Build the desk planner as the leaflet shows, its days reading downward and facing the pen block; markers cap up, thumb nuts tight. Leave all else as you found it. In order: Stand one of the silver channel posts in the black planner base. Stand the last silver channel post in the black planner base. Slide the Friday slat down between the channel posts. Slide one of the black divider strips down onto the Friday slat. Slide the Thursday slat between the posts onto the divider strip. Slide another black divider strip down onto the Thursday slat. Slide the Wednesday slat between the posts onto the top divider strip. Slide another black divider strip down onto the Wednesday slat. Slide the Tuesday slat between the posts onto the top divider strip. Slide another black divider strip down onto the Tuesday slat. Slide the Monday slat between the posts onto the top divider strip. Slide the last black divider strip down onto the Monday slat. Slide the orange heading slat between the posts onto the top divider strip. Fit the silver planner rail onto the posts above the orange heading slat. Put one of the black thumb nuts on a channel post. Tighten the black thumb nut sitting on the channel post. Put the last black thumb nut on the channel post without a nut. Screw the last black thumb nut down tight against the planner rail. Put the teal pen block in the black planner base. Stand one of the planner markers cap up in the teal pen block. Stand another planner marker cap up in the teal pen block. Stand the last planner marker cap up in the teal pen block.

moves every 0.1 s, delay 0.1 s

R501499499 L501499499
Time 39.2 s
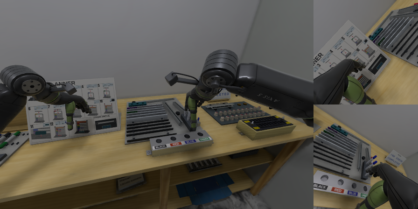C529 R532562340500600500508500600096t515488623i521606624m504606625r487607622l472604602e600535290 L419569348500600501493501400096t515512623i521394624m504394625r487393622l472396602e378567277 E504529

E509501
E533503
E566505
E599508
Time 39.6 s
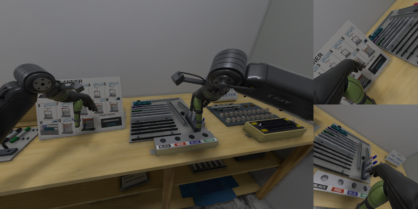C529 R541561337500600500515500599096t515488623i521606624m504606625r487607622l472604602e604535282 L428569354501600501485501401096t515512623i521394624m504394625r487393622l472396602e382567286 E509529

E623510
E634511
E629511
E610509
